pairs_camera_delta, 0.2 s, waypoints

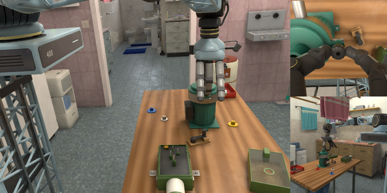R 223 -35 808, 7 92 39, -17 40 -90, 22, tips 0 -24 174, 30 126 155, 0 21 179, -30 126 156. Base. Camera 488, -7 -92 -39

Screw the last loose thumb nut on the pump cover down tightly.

position x=+0 y=-1 z=+1 rotation rx=+0.2 ry=-0.1 rz=-0.1 grip=-15 thumb thumb_x=+0 thumb_y=+9 thumb_z=-3 index index_x=+0 index_y=-1 index_z=+1 middle middle_x=+0 middle_y=-9 middle_z=-4 ring ring_x=+0 ring_y=-1 ring_z=+1 | base forward=+0 left=+0 turn_left=+0.0
